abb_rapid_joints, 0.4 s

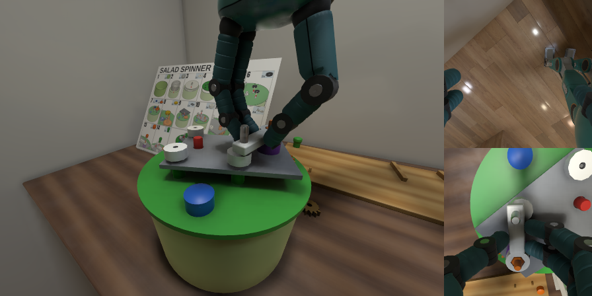R joints 92 56 -61 129 99 -97 65, 326 -111 170, 2 -1 -100, 88 48 1, 14, tips 0 -17 145, 12 14 146, -12 14 147. L joints 90 128 -55 127 -56 101 -63, 233 419 302, 1 0 -100, -1 -100 0, 112, tips 0 65 146, 12 -64 147, -12 -64 147. Torso joints 477. Base. Head -18 24. Camera 196 -29 215, 87 -28 -41, -31 -95 0
T_ROB_R: MoveAbsJ [91.7,56.1,-60.8,128.9,99.1,-96.5,64.9], vmax, fine, tool0;
T_ROB_R: g_MoveTo 14.1;
T_ROB_R: Set_thumb [0.0,-17.2,145.1];
T_ROB_R: Set_index [11.5,14.4,146.2];
T_ROB_R: Set_middle [-11.5,13.6,146.5];
T_ROB_L: MoveAbsJ [90.3,127.7,-55.4,126.6,-55.7,100.9,-63.3], vmax, fine, tool0;
T_ROB_L: g_MoveTo 112.4;
T_ROB_L: Set_thumb [0.0,65.5,145.8];
T_ROB_L: Set_index [11.5,-63.9,146.9];
T_ROB_L: Set_middle [-11.5,-64.1,146.8];
Set_torso [477.5];
Set_base [0.0,0.0,0.0];
Set_head [-18.1,24.1];

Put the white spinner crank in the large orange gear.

T_ROB_R: MoveAbsJ [91.7,56.1,-60.8,128.9,99.1,-96.5,64.8], vmax, fine, tool0;
T_ROB_R: g_MoveTo 23.1;
T_ROB_R: Set_thumb [0.0,-20.2,145.1];
T_ROB_R: Set_index [11.5,19.4,146.1];
T_ROB_R: Set_middle [-11.5,19.7,146.4];
T_ROB_L: Set_thumb [0.0,66.4,146.0];
T_ROB_L: Set_index [11.5,-64.3,147.1];
T_ROB_L: Set_middle [-11.5,-64.5,146.9];
Set_base [-0.1,0.0,0.0];
